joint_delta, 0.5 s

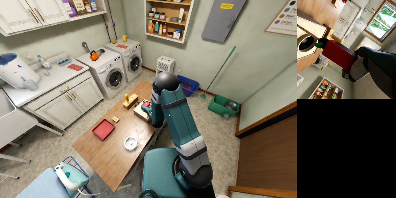R joints -28 47 137 -84 -83, 530 213 282, 97 -16 -20, 17 99 -1, 0, tips 15 39 118, 22 48 110, 4 36 99. Torso joints 869. Base. Camera 15 177 955, 63 4 -78, 6 -100 0

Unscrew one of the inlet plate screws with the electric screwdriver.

R500478512505492500t506531486i499492496m499491488 B500500500
